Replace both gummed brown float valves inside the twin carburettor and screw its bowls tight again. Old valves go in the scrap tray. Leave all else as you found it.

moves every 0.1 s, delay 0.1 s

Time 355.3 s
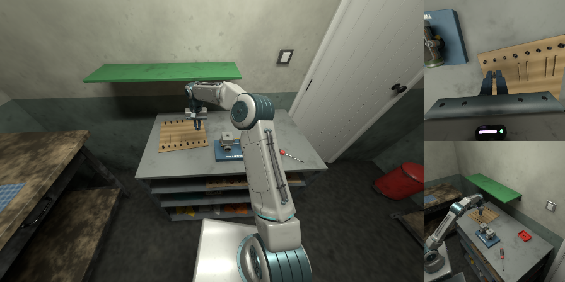C547 R482634400500600500400500495007e529558326

R527475492500473500500e525485491
R534488490500465500500
R540494489500463500500
R543498488500462500500
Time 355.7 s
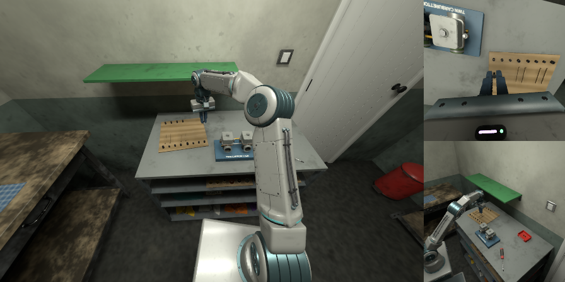C547 R492625397500600500407500463007e538553323

R545500487500461500500
R545500487500460500500
R545500487500460500500
R544501487500461500500e534494485
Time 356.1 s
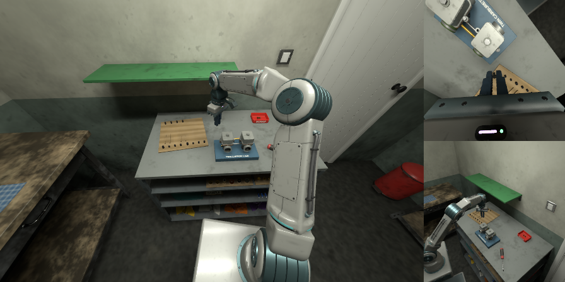C547 R513624391499600500448500414007e555546314

R542504488500462500500
R535513490500468500500
R527522492500476500500
R516527495499486500500
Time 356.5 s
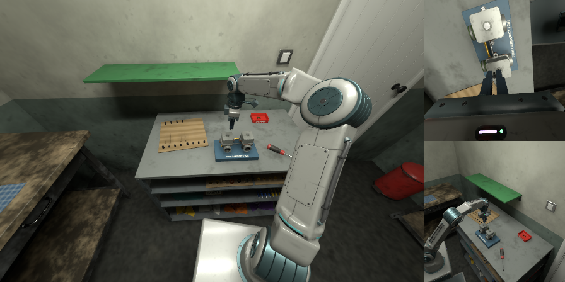C547 R529628386499600500496500400007e567545309

R507525498
R501516500
R500506499
hold
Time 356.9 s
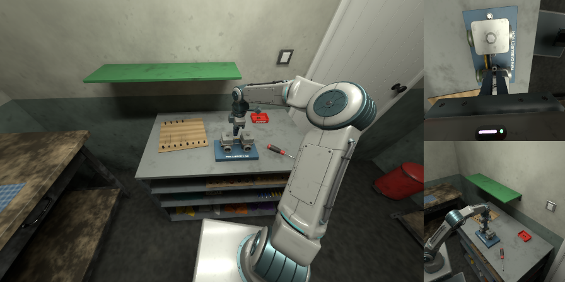C547 R532637385499600499505499400007e569547311

hold
R500500501499500497500
R501502501498500495500
R500509500498500496500
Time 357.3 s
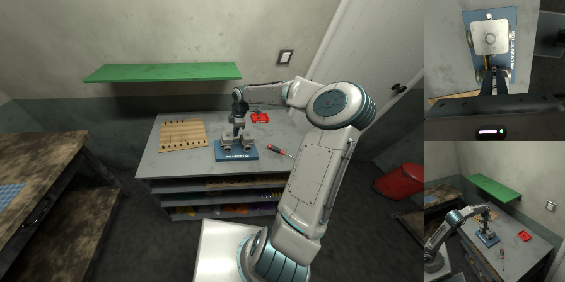C547 R532637385501600498505498400007e568548312

R500515500
R500514500
R500511500
R500508499
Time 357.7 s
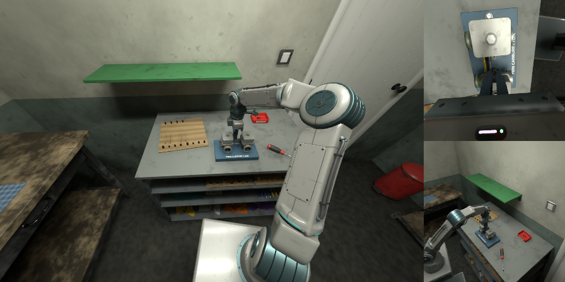C547 R532642385504600497505496400007e567550314

R500507500
R500504500
hold
hold
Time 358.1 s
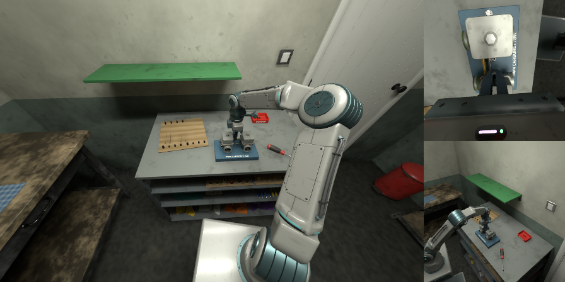C547 R532644385504600497505497400007e568550315

R500501500500500500511
hold
hold
hold
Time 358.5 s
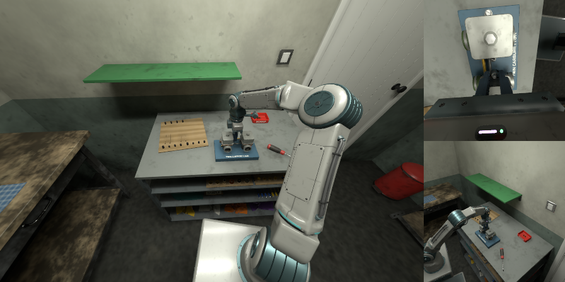C547 R532645385504600497505497400018e568550315

R500493500
R500482500
R500477500
R500480500
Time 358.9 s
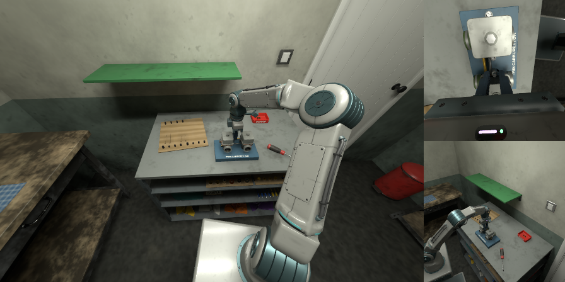C547 R533641385504600497505497400018e567549314

R504483500499501499500
R511481500499503498500
R525485501500507495537e504496494
R544496502499512492500
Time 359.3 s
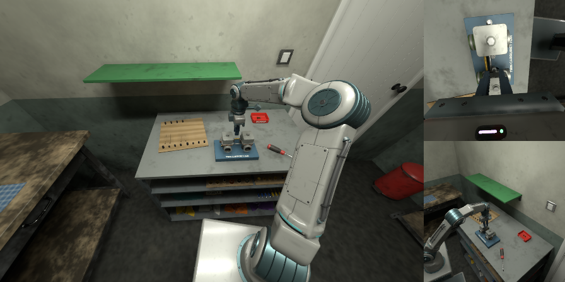C547 R534633385505600496503496400018e566546311

R558504503499516490500
R562507503499517489500
R561507502499517488500
R561511502499517488500
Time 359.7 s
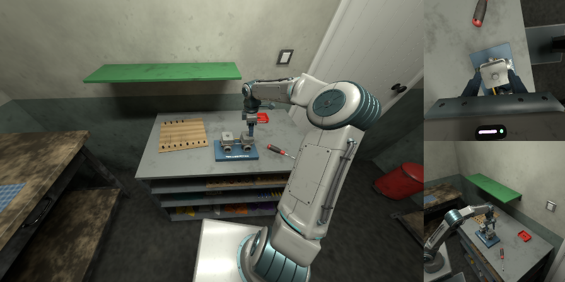C547 R556633386517598493481496402055e569547310

R557518502498516489500
R552527502498514490500
R545537501498512492500e513523518
R537544501498510493500e514527519
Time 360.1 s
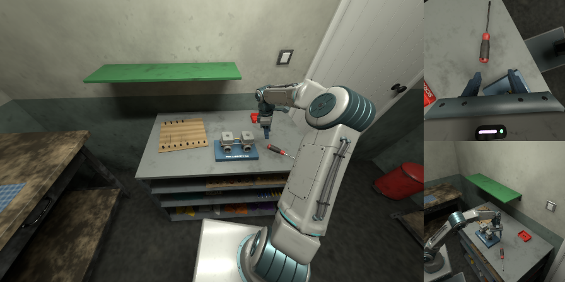C547 R583642387531594483456499410055e574554316

R529543500498508495500
R521534501499506496500
R513521500499503497500
R506509500
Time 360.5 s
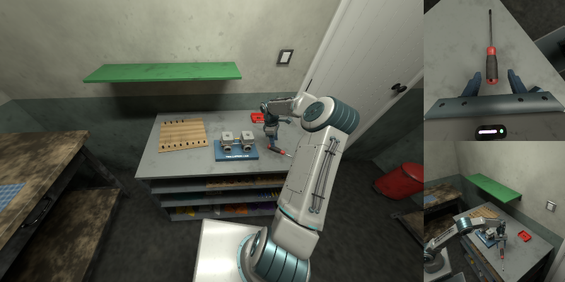C547 R594657387535591478447499415055e577562322

R501502500
hold
hold
R502500501501501500500
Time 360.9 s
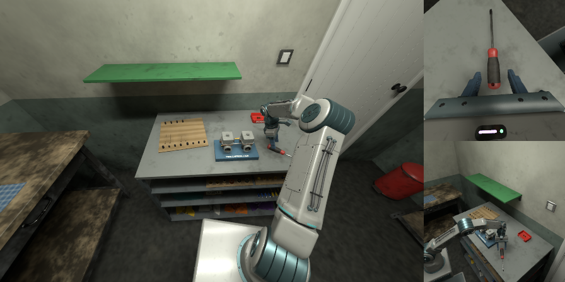C547 R595660387536590477447499416055e578564323

R503503501501502500500
R502511500
R500518500
R500521500
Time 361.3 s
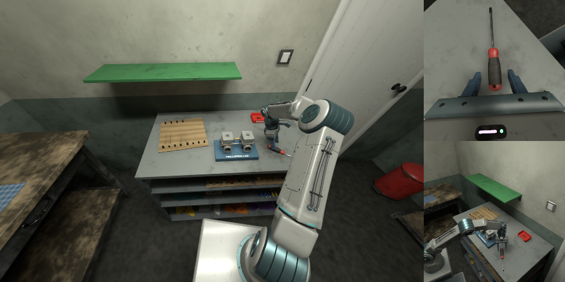C547 R596663387535591477445500416055e578565324

R500520500
R500515500
R500509500
R500504500
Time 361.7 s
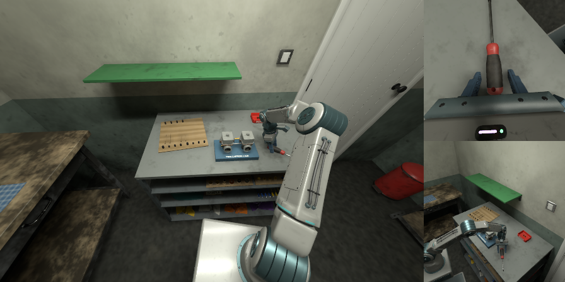C547 R596670387535591477445500416055e579569326

hold
hold
R500500500500500500460
R500500500500500500460
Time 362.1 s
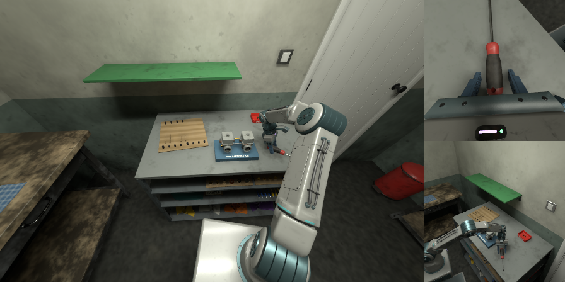C547 R596671387535591477445500416050e579569327

R500500500500500500460
R500500500500500500490
R500500500500500500490
R500500500500500500490
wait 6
R501487499500500501500
R502473499501500503500
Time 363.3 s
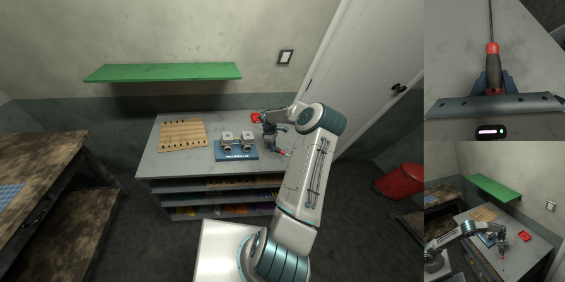C547 R596671387535591477445500416033e579568326

R504460497508500512500
R505453496514500522500e531468452
R508448494517500527500e538472444
R508450495518500529500
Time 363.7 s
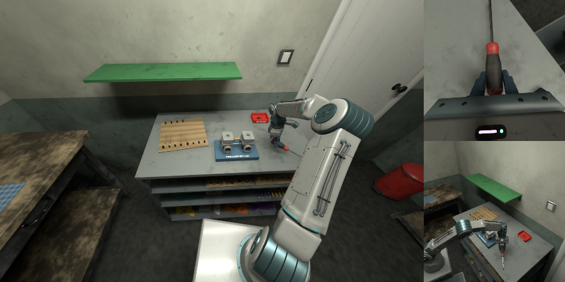C547 R597656386519597487445500416033e585559315

R507457496519500530500
R507462496519500530500
R508466495520500531500
R508469495521500532500
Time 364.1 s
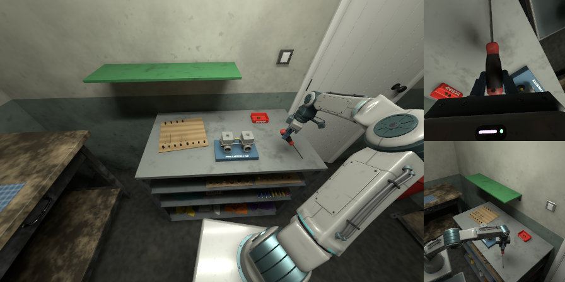C547 R600638384478597514445499416033e600555293

R509476495521500532500
R509484495521500532500
R509492495521500533500e548562465
R510498494520500532500e543570470
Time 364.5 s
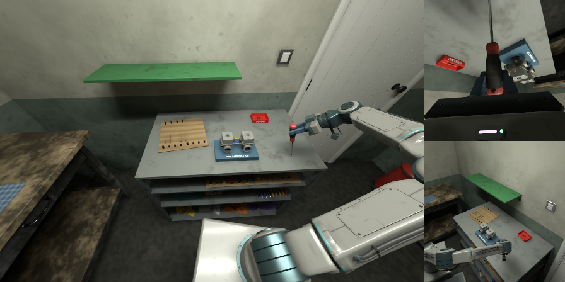C547 R604627382439569540445500416033e619568275

R510503494517500527500e532567477
R508507495513500520500
R508510494506500509500
R512512492499500499500
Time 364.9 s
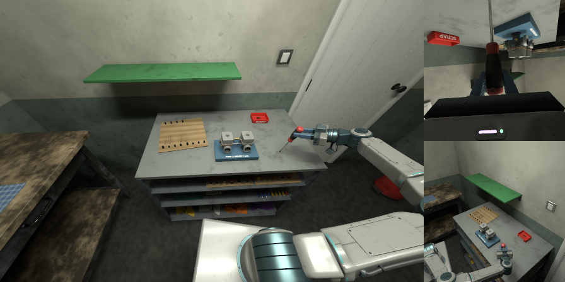C547 R608629379419527553445499416033e634597264

R515511490494500492500
R518514489491500487500
R518515490490501482500
R516515492489501480500
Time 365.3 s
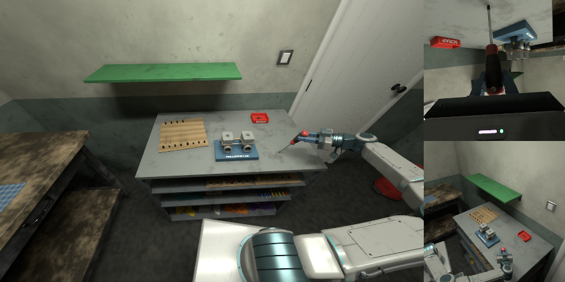C547 R614632375421537550446498416033e632591264

R513513493489500481500
R514513493489501480500
R513512492488501481500
R513512492488501481500
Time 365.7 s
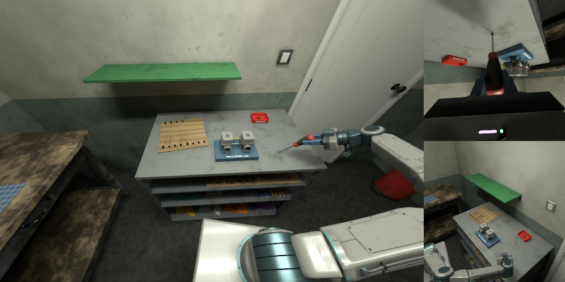C547 R619635372431558544445499416032e628581266

R513511493488500481500
R512510493489500482500
R508507496492500487500
R505504498
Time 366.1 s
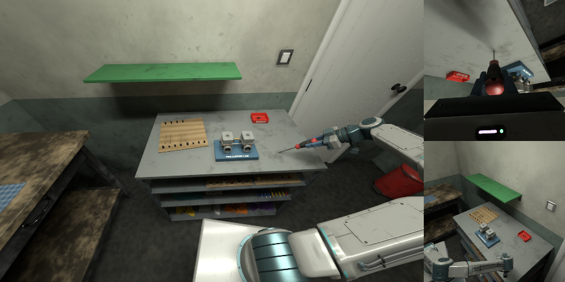C547 R624639369447578534445499416032e622571270

hold
hold
R501490499498501496500
R502480499
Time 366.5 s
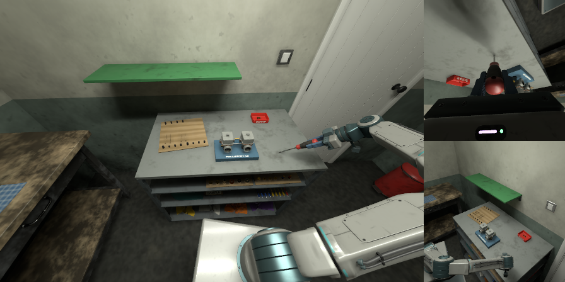C547 R624639369448579533446499416031e622570270

R500477500
R500481500
R500476500
R500467500
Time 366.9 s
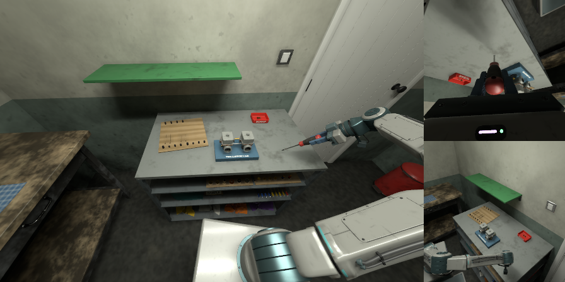C547 R625630368451582532445500417031e618564270

R499455500
R498446500
R493441501
R486445502
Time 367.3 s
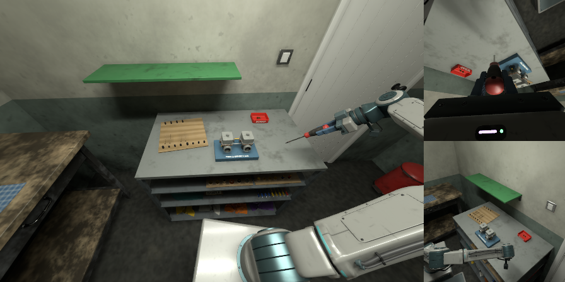C547 R625613368452582532445500417031e614559271

R471457505498498497500e480480504
R456471507496497493500e474476504
R445483508495497491500
R442492507496497491500
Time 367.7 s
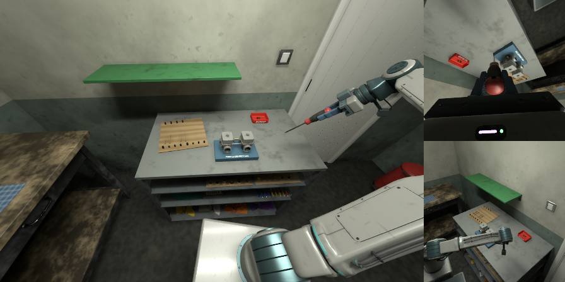C547 R610594371457586527447500415031e601547273

R443496508496497492500
R442496508496497492500
R442495508496497492500
R442495507496497492500
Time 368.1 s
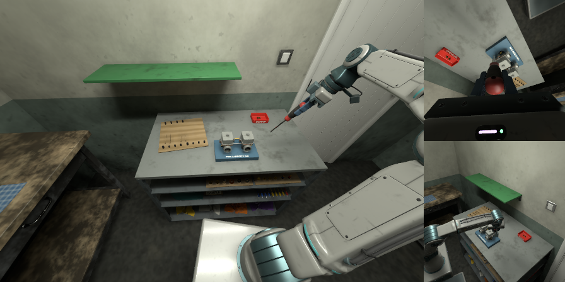C547 R585592374467592520451501413031e587538276

R443495507496497492500
R443495508496497492500e475493515
R443495508496497492500e478497518
R443495508496497492500
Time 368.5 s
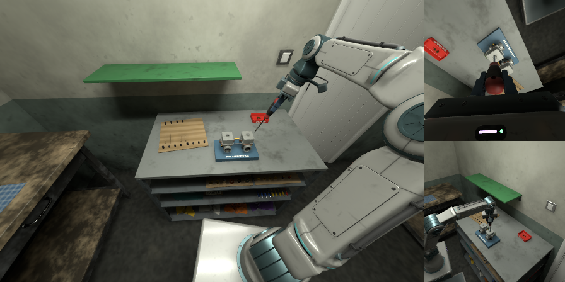C547 R561589378478597513455502411031e576535283

R443495509496497492500
R442497508496497492500
R445500508496497493500
R447502508496497493500
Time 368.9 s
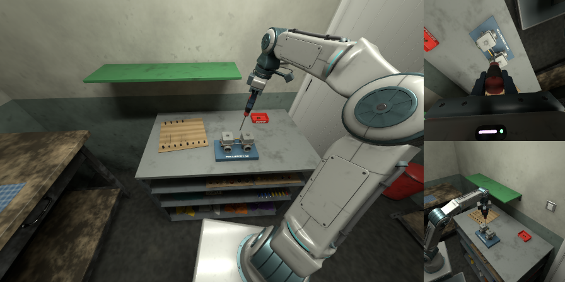C547 R536588381490599506459501409031e565536295

R455503506497498494500
R467503504498498496500
R485502501
hold
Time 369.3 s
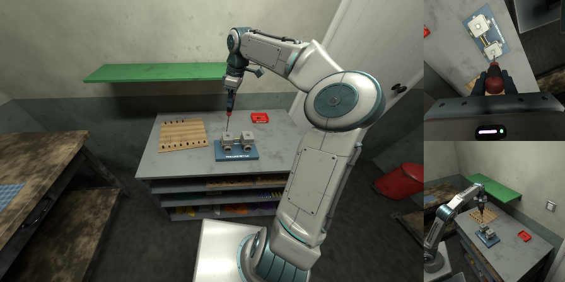C547 R521589384497600501462500407031e559539303

R500500500500500500500
hold
hold
R494502499
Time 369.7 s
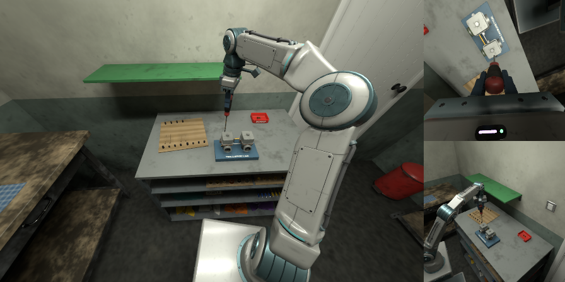C547 R519589384497600501463500407031e558539304

R485507501499500499500
R485516501e497505509
R491523501e502504506
R498522499500501500500e504502502
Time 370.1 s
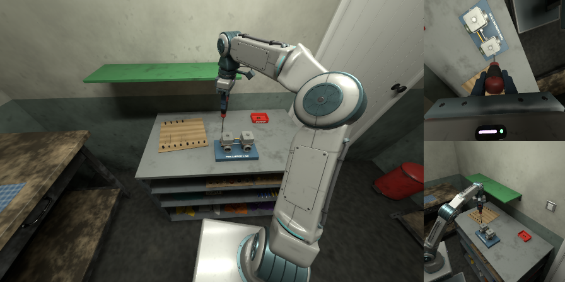C547 R514594384499600500462500407031e558541306

R500519499e503502501
R500514500e502501501
R500509500e502501501
R500504500
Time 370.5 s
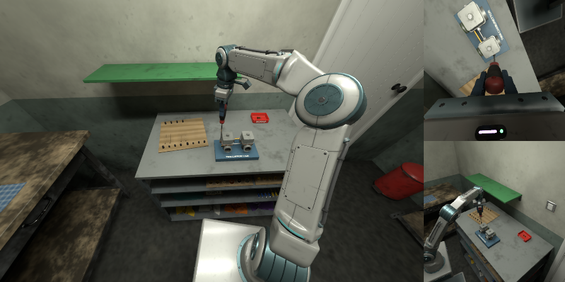C547 R514601384499600500462499408031e558541307

hold
hold
R500502500
R500501500
R498501501
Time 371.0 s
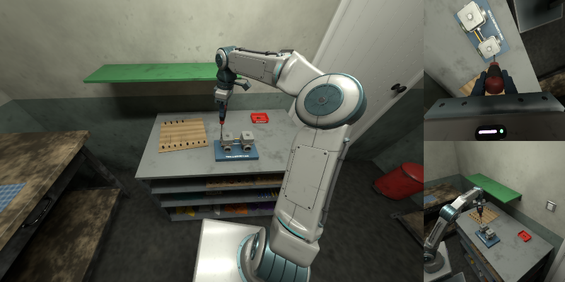C547 R514602384499600500462500408031e558541307

R497501501
R496501502
R496501502
R496501502
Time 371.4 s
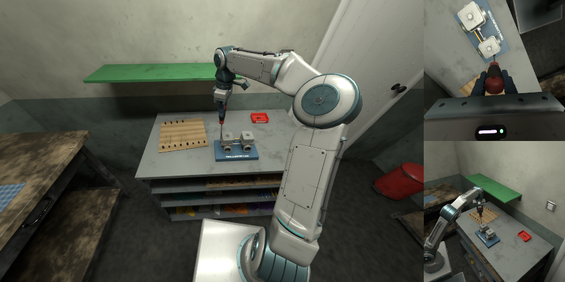C547 R513602385500600500462500408031e557542308

R496501501
R495501502
hold
R500502500
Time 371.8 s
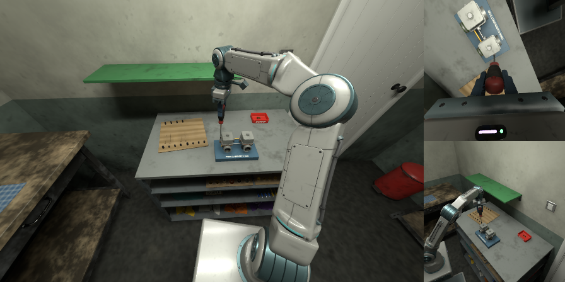C547 R512602385501600499462500408031e556542309

R504503498
hold
hold
hold
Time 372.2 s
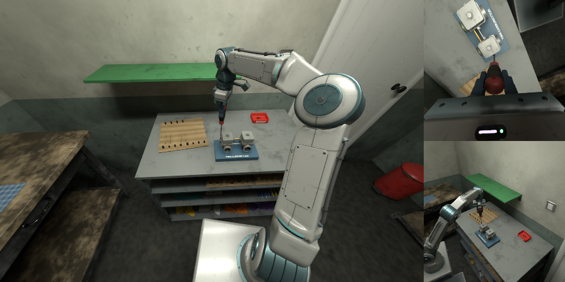C547 R513602384498600500462500408031e558542308

R500501500500523500500
R500501500500546500500
R499502499500557500500
R499502499500557500500
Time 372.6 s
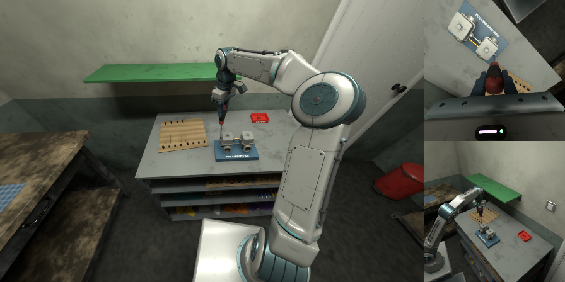C547 R513602384499600501420500440031e554539305

R499502500500557500500e489496496
R499501501499558500500
R499501501499558500500
R499501500500557500500
